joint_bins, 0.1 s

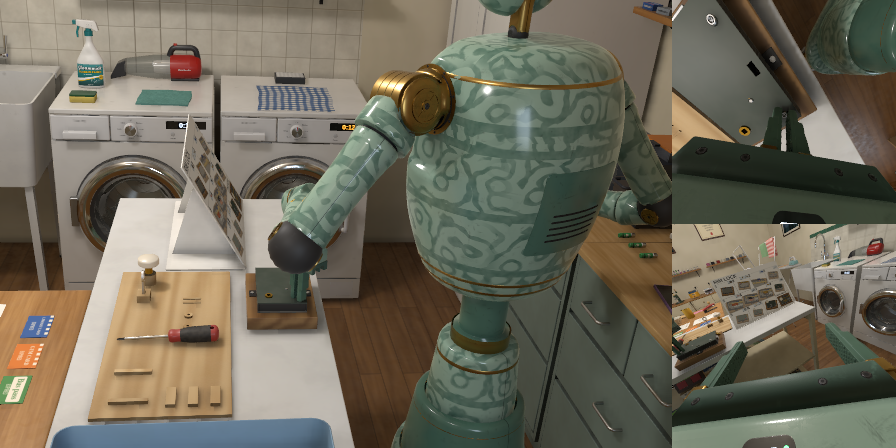R joints -35 22 8 117 -78 37 -103, 332 -236 196, 80 58 -14, 58 -81 -1, 110. L joints -7 47 -27 119 68 -105 -4, 258 298 70, 0 1 -100, -97 -25 0, 8. Torso joints 486. Base. Camera -981 1098 910, 74 -53 -41, -56 -83 6

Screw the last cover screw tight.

128 128 128 128 128 128 128 255 132 133 121 129 126 133 91 0 128 128 128 128
